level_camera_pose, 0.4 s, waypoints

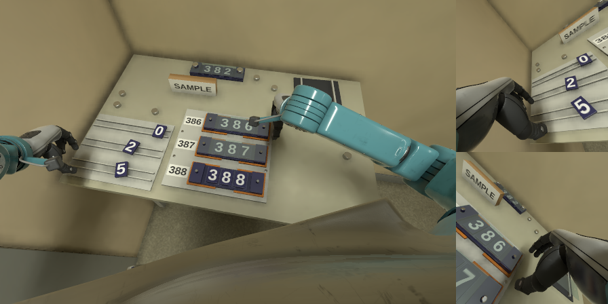R 134 483 348, -1 100 1, 14 -1 99, 61, tips 15 8 125, 21 85 125, 4 85 125. L -381 458 231, 0 100 0, 26 0 -97, 32, tips 15 -14 124, 15 -79 125, 7 -43 74. Base. Camera 556, 0 88 47, 100 0 0
R534621337499600501514499599061t500500500i500500500m500500500 L405615308500600500526500403032t500500500i500500500m500500500 B500500500

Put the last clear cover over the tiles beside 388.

R572625352500600501512499599061
